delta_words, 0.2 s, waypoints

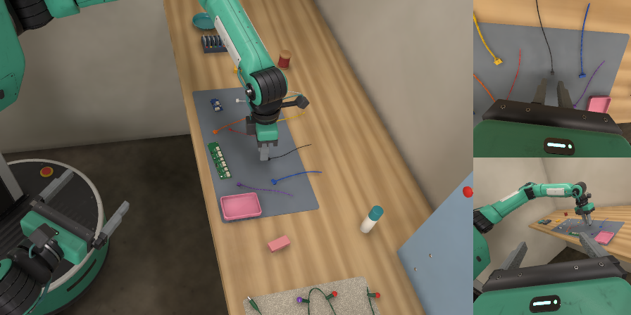R -190 672 415, 42 7 90, 89 14 -43, 110. L 155 837 668, 11 99 -9, 9 -10 -99, 22. Camera 870, 8 79 61, 99 -10 0

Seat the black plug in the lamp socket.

R right 0 tipaway 0 L right 10 down 2 tipaway 2 ccw 7 tipleft 4
